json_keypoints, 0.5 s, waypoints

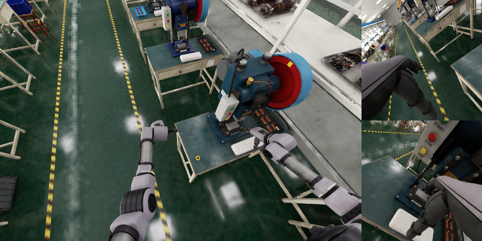R 364 -529 246, 0 0 -100, 100 0 0, 96, tips 15 -12 123, 26 105 124, 5 106 125, -16 106 122, -40 102 103. L 621 -43 219, 0 0 -100, -100 0 0, 96, tips 15 12 123, 26 -105 124, 5 -106 125, -16 -106 122, -40 -102 103. Camera 222 -23 1043, 46 -17 -87, -35 -94 0
{"right": {"points": [363.7, -529.0, 366.1, 305.7, -529.0, 246.1, 421.7, -529.0, 246.1], "thumb": [15.0, -12.0, 123.1], "index": [25.9, 105.4, 124.4], "middle": [5.0, 106.3, 125.3], "ring": [-16.1, 106.2, 121.8], "little": [-39.7, 102.0, 103.2]}, "left": {"points": [621.2, -43.3, 338.7, 563.2, -43.3, 218.7, 679.2, -43.3, 218.7], "thumb": [15.0, 12.0, 123.1], "index": [25.9, -105.4, 124.4], "middle": [5.0, -106.2, 125.3], "ring": [-16.1, -106.3, 121.7], "little": [-39.7, -102.0, 103.2]}}

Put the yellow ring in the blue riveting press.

{"right": {"points": [363.7, -529.2, 350.2, 305.7, -529.2, 230.2, 421.7, -529.1, 230.2]}, "left": {"points": [621.5, -42.8, 322.7, 563.5, -42.8, 202.7, 679.5, -42.8, 202.7]}}
